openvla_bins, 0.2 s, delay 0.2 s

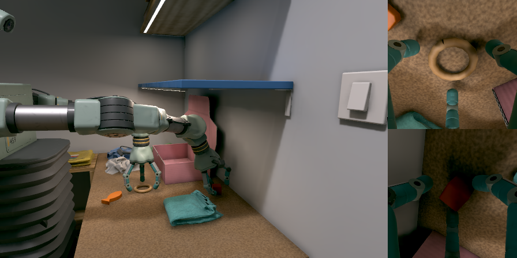R 84 204 881, 38 87 32, -92 38 5, 55, tips 0 -35 147, 31 18 146, -30 18 147. L -192 206 909, 0 99 17, -22 -17 96, 88, tips 0 52 147, 45 -26 147, -45 -26 147. Base. Camera 385, 1 -99 -17

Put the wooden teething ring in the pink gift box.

128 131 129 128 127 132 97 128 128 128 128 128 128 128 128 128 127 131 128 128 128 128 157 128 128 128 128 128 128 128 128 128 128 128 128
